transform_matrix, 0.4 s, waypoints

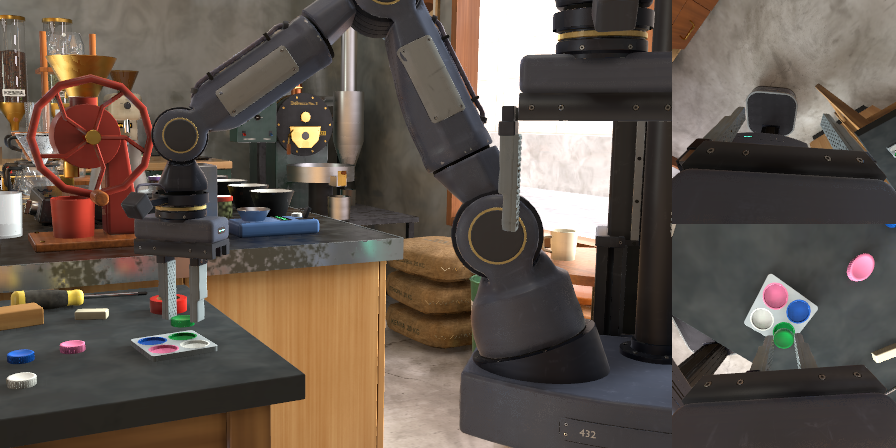R 203 -576 40, 0 0 -100, 0 -100 0, 29. L 438 -83 211, 0 0 -100, 0 -100 0, 110. Camera 1047 -77 284, -94 -32 -13, -33 94 1
right matrix: 1.000 0.000 -0.002 0.203 0.000 -1.000 -0.001 -0.576 -0.002 0.001 -1.000 0.040; gripper: 0.029
left matrix: 1.000 0.000 -0.001 0.438 0.000 -1.000 0.002 -0.083 -0.001 -0.002 -1.000 0.211; gripper: 0.110

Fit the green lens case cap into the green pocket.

right matrix: 1.000 0.000 -0.001 0.204 0.000 -1.000 -0.001 -0.576 -0.001 0.001 -1.000 0.034; gripper: 0.024
left matrix: 1.000 0.000 0.000 0.438 0.000 -1.000 0.001 -0.083 0.000 -0.001 -1.000 0.211
